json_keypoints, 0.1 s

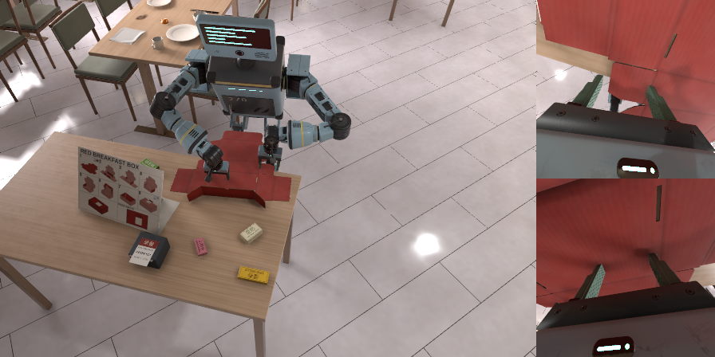R 478 -86 17, -25 -1 -97, 3 -100 1, 78. L 387 144 22, 1 -7 -100, 3 -100 7, 76. Base. Camera 1657 312 1410, -65 -9 -76, -13 99 0
{"right": {"points": [507.3, -84.7, 133.1, 476.3, -37.5, 16.5, 479.5, -135.5, 17.1]}, "left": {"points": [385.7, 152.4, 142.1, 388.1, 96.3, 25.7, 385.2, 191.9, 19.1]}, "base": [0.0, 0.0, 0.000]}

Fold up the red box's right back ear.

{"right": {"points": [507.3, -81.2, 119.3, 476.3, -37.2, 1.0, 479.1, -137.0, 5.3]}, "left": {"points": [388.5, 152.9, 140.5, 390.6, 96.7, 24.1, 387.7, 192.3, 17.5]}}
